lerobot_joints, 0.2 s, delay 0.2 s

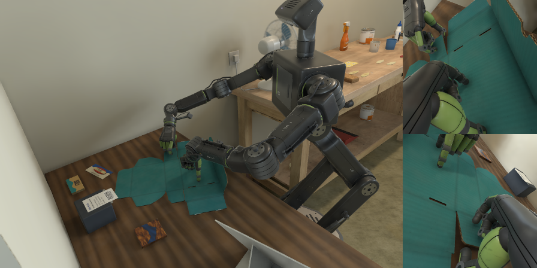R joints 58 29 -61 46 112 -63 -81, 586 -172 7, 4 22 -98, 23 95 22, 27, tips 16 18 106, 16 75 108, 6 44 74, -10 40 66, -21 39 60. L joints 66 30 -87 84 86 -46 -28, 492 28 17, 0 1 -100, -25 97 1, 50, tips 12 -4 126, 14 -95 126, 6 -44 73, -10 -40 65, -21 -40 59. Torso joints 407. Base. Camera 520 1039 778, -6 -87 -49, -99 12 -10
{"right_j1.pos": 57.6, "right_j2.pos": 29.4, "right_j3.pos": -61.0, "right_j4.pos": 46.2, "right_j5.pos": 112.3, "right_j6.pos": -63.4, "right_j7.pos": -81.3, "right_grip.pos": 28, "right_thumb_x.pos": 16.3, "right_thumb_y.pos": 17.9, "right_thumb_z.pos": 106.3, "right_index_x.pos": 16.2, "right_index_y.pos": 75.4, "right_index_z.pos": 107.9, "right_middle_x.pos": 6.0, "right_middle_y.pos": 43.5, "right_middle_z.pos": 74.4, "right_ring_x.pos": -9.7, "right_ring_y.pos": 40.1, "right_ring_z.pos": 66.4, "right_little_x.pos": -21.2, "right_little_y.pos": 39.0, "right_little_z.pos": 59.8, "left_j1.pos": 66.5, "left_j2.pos": 29.5, "left_j3.pos": -86.7, "left_j4.pos": 83.9, "left_j5.pos": 86.5, "left_j6.pos": -45.9, "left_j7.pos": -27.7, "left_grip.pos": 52, "left_thumb_x.pos": 11.9, "left_thumb_y.pos": -3.9, "left_thumb_z.pos": 125.7, "left_index_x.pos": 13.8, "left_index_y.pos": -94.8, "left_index_z.pos": 125.9, "left_middle_x.pos": 6.2, "left_middle_y.pos": -43.7, "left_middle_z.pos": 72.7, "left_ring_x.pos": -9.7, "left_ring_y.pos": -40.4, "left_ring_z.pos": 64.7, "left_little_x.pos": -20.9, "left_little_y.pos": -39.7, "left_little_z.pos": 58.7, "t1.pos": 406.9, "forward.pos": 0.0, "left.pos": 0.0, "turn_left.pos": 0.0}

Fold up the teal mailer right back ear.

{"right_j1.pos": 59.5, "right_j2.pos": 29.5, "right_j3.pos": -62.8, "right_j4.pos": 52.4, "right_j5.pos": 108.7, "right_j6.pos": -61.6, "right_j7.pos": -73.2, "right_grip.pos": 28, "right_thumb_x.pos": 16.1, "right_thumb_y.pos": 18.4, "right_thumb_z.pos": 105.9, "right_index_x.pos": 16.2, "right_index_y.pos": 75.5, "right_index_z.pos": 108.0, "right_middle_x.pos": 6.0, "right_middle_y.pos": 43.7, "right_middle_z.pos": 75.0, "right_ring_x.pos": -9.8, "right_ring_y.pos": 40.0, "right_ring_z.pos": 66.8, "right_little_x.pos": -21.0, "right_little_y.pos": 39.0, "right_little_z.pos": 59.9, "left_j1.pos": 64.7, "left_j2.pos": 29.3, "left_j3.pos": -87.6, "left_j4.pos": 82.3, "left_j5.pos": 86.4, "left_j6.pos": -45.4, "left_j7.pos": -29.1, "left_grip.pos": 61, "left_thumb_x.pos": 14.8, "left_thumb_y.pos": 3.6, "left_thumb_z.pos": 124.9, "left_index_x.pos": 14.6, "left_index_y.pos": -96.8, "left_index_z.pos": 125.6, "left_middle_x.pos": 6.3, "left_middle_y.pos": -43.7, "left_middle_z.pos": 72.1, "left_ring_x.pos": -9.7, "left_ring_y.pos": -40.4, "left_ring_z.pos": 64.6, "left_little_x.pos": -20.6, "left_little_y.pos": -39.7, "left_little_z.pos": 58.9, "t1.pos": 406.3, "forward.pos": 0.0, "left.pos": 0.0, "turn_left.pos": 0.0}
